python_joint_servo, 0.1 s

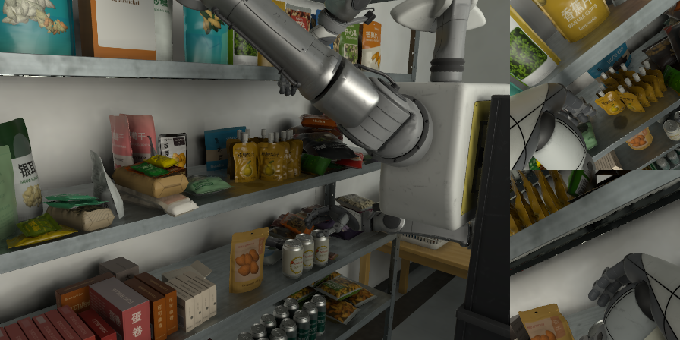R joints -18 29 -21 121 -138 10 -142, 428 -75 898, 40 83 -38, 90 -29 31, 48, tips 13 19 134, 25 83 135, 6 83 135, -11 83 131. L joints 125 70 -60 134 -70 97 -85, 316 119 1318, 0 0 -100, -100 0 0, 104, tips 9 10 133, 25 -112 135, 6 -113 135, -11 -113 131. Torso joints 762. Camera -288 898 1334, 69 -69 -21, -70 -71 1
right.servo_j([-0.315, 0.504, -0.369, 2.109, -2.404, 0.169, -2.476])
right.gripper.move(0.048)
right.move_thumb(0.013, 0.019, 0.134)
right.move_index(0.025, 0.083, 0.135)
right.move_middle(0.006, 0.083, 0.135)
right.move_ring(-0.011, 0.083, 0.131)
left.servo_j([2.173, 1.219, -1.039, 2.336, -1.228, 1.700, -1.485])
left.gripper.move(0.104)
left.move_thumb(0.009, 0.010, 0.133)
left.move_index(0.025, -0.112, 0.135)
left.move_middle(0.006, -0.113, 0.135)
left.move_ring(-0.011, -0.113, 0.131)
torso.move(0.762)

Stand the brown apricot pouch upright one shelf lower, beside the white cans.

right.servo_j([-0.413, 0.560, -0.379, 2.161, -2.397, 0.085, -2.468])
right.move_index(0.025, 0.082, 0.136)
right.move_middle(0.007, 0.083, 0.135)
left.servo_j([2.173, 1.219, -1.039, 2.336, -1.229, 1.700, -1.485])
